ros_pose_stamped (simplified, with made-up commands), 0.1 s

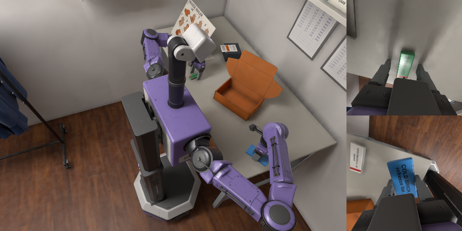R 369 -266 138, 0 0 -100, -92 -40 0, 54. L 405 432 17, -14 -2 -99, 14 -99 0, 67. Base. Camera -190 -490 1086, 24 52 -82, 91 -41 1
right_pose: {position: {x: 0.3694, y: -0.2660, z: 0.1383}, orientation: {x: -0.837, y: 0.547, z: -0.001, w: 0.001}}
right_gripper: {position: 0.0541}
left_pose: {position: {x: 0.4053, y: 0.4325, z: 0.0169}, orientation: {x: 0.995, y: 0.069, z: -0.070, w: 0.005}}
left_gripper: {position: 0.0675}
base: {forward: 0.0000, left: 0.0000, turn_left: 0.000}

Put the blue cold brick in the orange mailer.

right_pose: {position: {x: 0.3695, y: -0.2660, z: 0.1385}, orientation: {x: -0.837, y: 0.547, z: -0.001, w: 0.001}}
right_gripper: {position: 0.0442}
left_pose: {position: {x: 0.4054, y: 0.4324, z: 0.0170}, orientation: {x: 0.995, y: 0.069, z: -0.070, w: 0.006}}
left_gripper: {position: 0.0275}
